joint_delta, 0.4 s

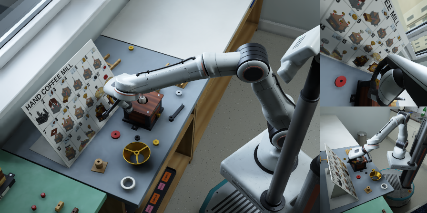R joints -48 21 92 -65 72 43, 564 359 91, 0 -32 -95, 100 -1 0, 0, tips 24 52 153, 28 79 155, 9 64 90, -15 61 80, -31 59 73. Torso joints 346. Base. Camera -440 979 1389, 52 -42 -74, -63 -78 -1

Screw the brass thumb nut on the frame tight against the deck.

R499501498499504498500t500500501i498500501m500498508r500497507l501497506 B500500499
